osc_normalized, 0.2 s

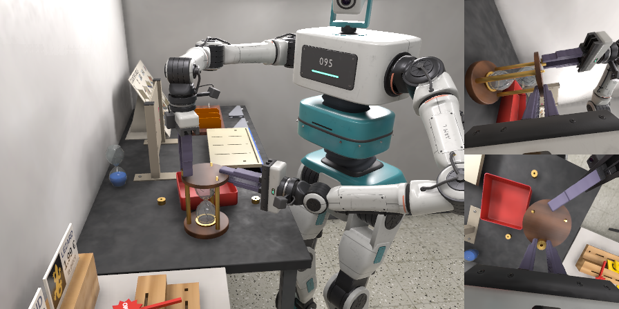R 566 -66 187, 0 0 -100, 26 97 0, 23. L 471 -25 162, 45 -89 0, 0 0 100, 10. Base. Camera 977 748 645, -51 -75 -42, -83 56 0

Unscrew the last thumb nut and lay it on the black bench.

[0.000, -0.001, -0.002, 0.002, 0.000, 0.651, 0.99, 0.000, 0.000, 0.000, 0.000, 0.000, 0.000, 0.98, 0.000, 0.000, 0.000]
